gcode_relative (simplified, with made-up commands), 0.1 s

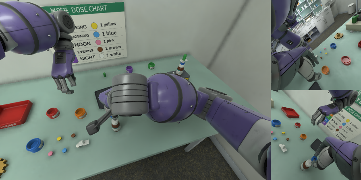R 385 -1 967, 0 -1 -100, 94 34 0, 7, tips 15 31 124, 15 61 125, 7 45 63, -10 43 56. L 535 141 1000, 0 0 -100, 99 -17 0, 30, tips 15 -24 124, 24 -69 126, 6 -69 125, -10 -40 66. Base. Head -16 47. Camera 160 -22 1321, 65 -19 -73, -28 -96 0

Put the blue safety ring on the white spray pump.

T1 G91 G1 X-0.6 Y1.3 Z-1.7 A0.0 B0.0 C0.0 S0.0
T2 G91 G1 X0.0 Y0.0 Z0.0 A0.0 B0.0 C0.0 S30.3
